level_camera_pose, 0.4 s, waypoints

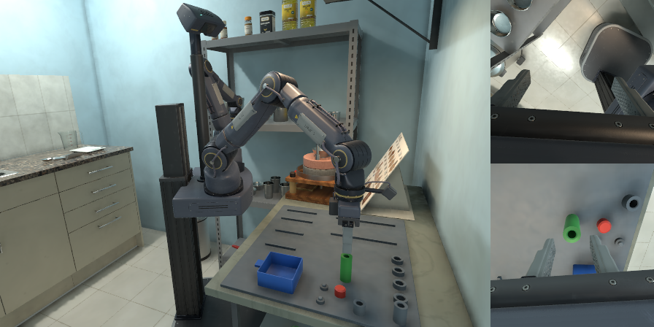R 238 386 649, 0 100 1, -31 1 -95, 46. L -61 292 1657, 0 100 0, 29 0 -96, 110. Base. Camera 503, -1 25 97, 100 5 0
R559596412500600501469501405046 L485573664500600500529500404110 B500500500

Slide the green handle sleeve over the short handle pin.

R560612412500600500468500405046
